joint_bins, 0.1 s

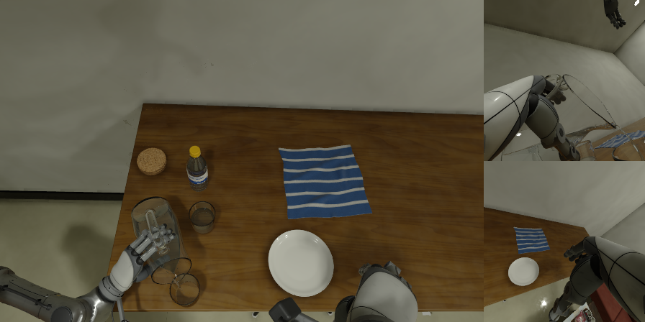R joints 98 68 -62 98 -98 87 -128, 617 -187 498, 0 0 -100, 100 0 0, 104, tips 9 -10 133, 25 112 135, 7 113 135, -11 113 131. L joints 3 42 -52 133 98 63 -78, 515 166 161, 95 -12 -29, -30 -14 -94, 98, tips 8 13 132, 23 -100 136, 7 -101 136, -11 -105 132. Torso joints 925. Camera 450 -99 977, 41 33 -85, 70 -71 6

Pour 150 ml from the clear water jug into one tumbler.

128 128 128 128 128 128 128 255 128 128 128 128 128 128 128 128 128 128 128 128 129 130 128 128 129 127 128 204 128 128 128 128 128 128 128 128 128 128 127 128 128
